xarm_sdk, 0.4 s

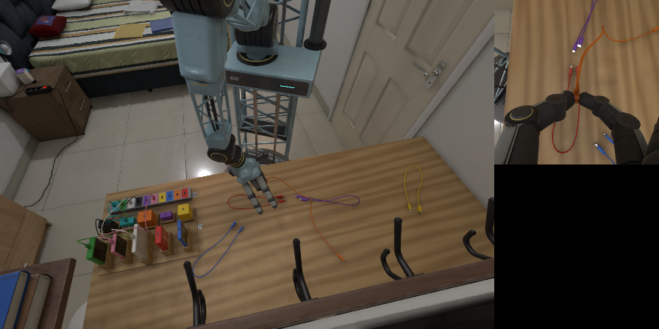R 414 125 190, -19 46 -87, 90 44 4, 3, tips 0 -14 175, 30 126 156, 0 12 177, -30 126 155. Camera 904 253 1016, -54 -21 -81, -31 95 -4
arm.set_servo_cartesian([414.3, 125.4, 190.3, 177.6, -29.5, 117.0])
arm.set_gripper_position(14)
arm.move_thumb(0.0, -14.0, 175.0)
arm.move_index(30.3, 125.7, 156.1)
arm.move_middle(0.0, 11.8, 177.1)
arm.move_ring(-30.3, 126.4, 155.1)

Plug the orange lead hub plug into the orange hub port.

arm.set_servo_cartesian([410.7, 46.9, 196.8, 178.0, -40.1, 98.7])
arm.set_gripper_position(0)
arm.move_thumb(0.0, 2.1, 167.7)
arm.move_index(30.3, 125.6, 156.1)
arm.move_middle(0.0, -13.7, 164.4)
arm.move_ring(-30.3, 126.0, 155.5)
